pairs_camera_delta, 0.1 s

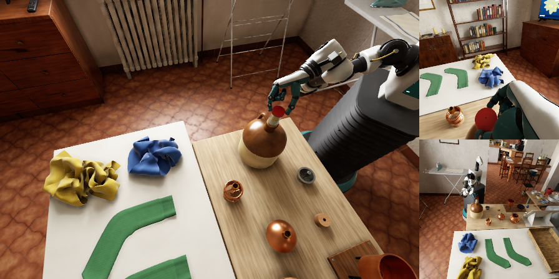R 238 -104 659, -19 94 28, -97 -21 8, 27, tips 16 17 125, 15 75 126, 6 45 66, -10 42 59, -22 40 53. Base. Camera 794, 5 -53 -85

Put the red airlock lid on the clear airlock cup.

position x=+3 y=-4 z=-7 grip=+10 thumb thumb_x=-1 thumb_y=-8 thumb_z=+0 index index_x=+0 index_y=+9 index_z=+0 middle middle_x=+0 middle_y=-1 middle_z=+4 ring ring_x=+0 ring_y=-1 ring_z=+3 little little_x=+1 little_y=-1 little_z=+2 | base forward=+0 left=+0 turn_left=+0.0
